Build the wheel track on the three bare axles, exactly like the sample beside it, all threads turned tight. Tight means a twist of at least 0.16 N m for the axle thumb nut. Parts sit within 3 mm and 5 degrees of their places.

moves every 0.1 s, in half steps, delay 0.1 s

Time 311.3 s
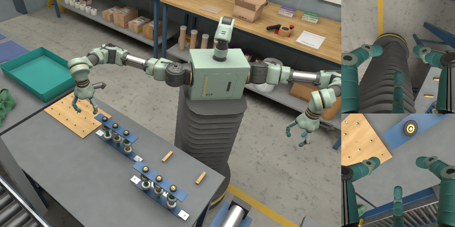C545 R408726479500600500488500401069t500457647i537521647m463521647e430689543 L659727440500600500500500400059t500537646i533481646m467481647e707680489

R468472502
hold
hold
hold
hold
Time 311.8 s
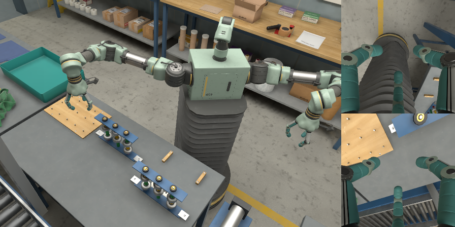C545 R402722479500600500498500400069t500457647i537521647m463521647e429683541 L659727440500600500500500400059t500537646i533481646m467481647e707680489

hold
hold
hold
hold
hold
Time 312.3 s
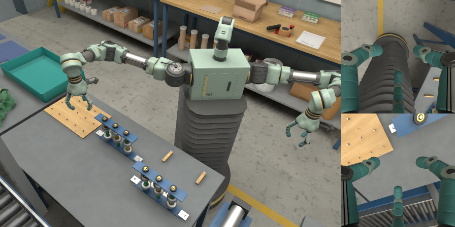C545 R402722479500600500498500400069t500457647i537521647m463521647e429683541 L659727440500600500500500400059t500537646i533481646m467481647e707680489

done
